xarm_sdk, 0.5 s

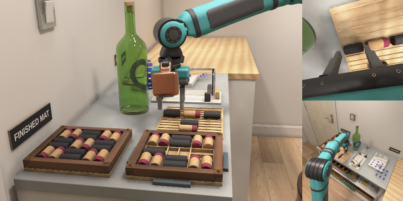R 693 440 46, 0 0 -100, -98 -22 0, 57. Camera 338 1398 405, 38 -87 -32, -92 -39 -3
arm.set_servo_cartesian([692.7, 439.6, 45.9, 179.8, 0.0, -77.6])
arm.set_gripper_position(440)

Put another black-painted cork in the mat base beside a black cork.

arm.set_servo_cartesian([692.2, 439.2, 38.6, 179.8, 0.0, -77.5])
arm.set_gripper_position(131)
